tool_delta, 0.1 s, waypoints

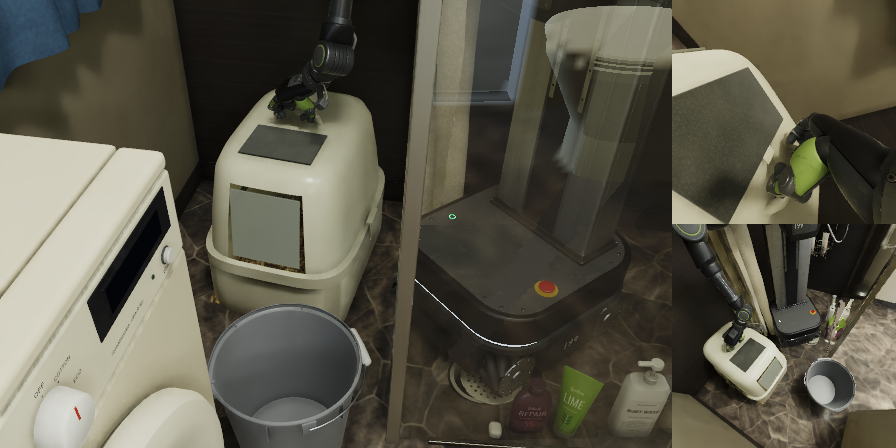R -98 794 1327, 9 96 26, -94 0 33, 21, tips 18 25 97, 20 75 98, 6 50 71, -12 46 64, -26 44 58. Camera 1241, 0 64 77, 100 0 0

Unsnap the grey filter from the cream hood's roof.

R502500511500500500499t500500500i500500500m500501500r501500500l500500500
